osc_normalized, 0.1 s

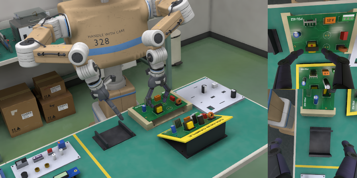R 393 -139 112, -8 33 -94, 98 19 -2, 126, tips 0 -91 135, 0 90 136. L 410 75 88, -3 -1 -100, -18 98 0, 51, tips 0 34 146, 0 -33 147. Base. Camera 1539 -429 898, -81 28 -51, 38 92 -8

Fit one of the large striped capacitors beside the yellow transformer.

[-0.001, -0.003, 0.000, 0.000, 0.000, 0.000, -1.00, 0.000, 0.000, 0.000, 0.000, 0.000, 0.000, 0.007, 0.096, 0.006, 0.000, 0.000, 0.000, 0.17, 0.000, 0.000, 0.000, 0.000, 0.000, 0.000, 0.000, 0.000, 0.000]
